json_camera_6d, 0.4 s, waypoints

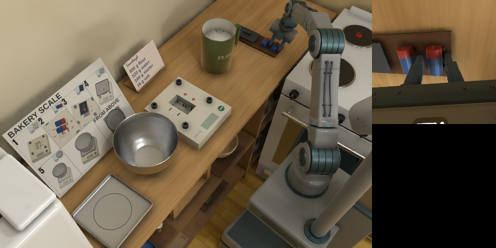R 413 -363 1667, -16 47 87, 78 60 -19, 35. Camera 1182, 0 -58 -82
{"arm": {"position": [0.413, -0.363, 1.667], "rotation": [0.607, -0.647, 0.461, 0.779, 0.598, -0.186], "gripper": 0.035}}

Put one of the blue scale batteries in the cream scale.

{"arm": {"position": [0.413, -0.360, 1.671], "rotation": [0.608, -0.647, 0.460, 0.779, 0.599, -0.186], "gripper": 0.000}}
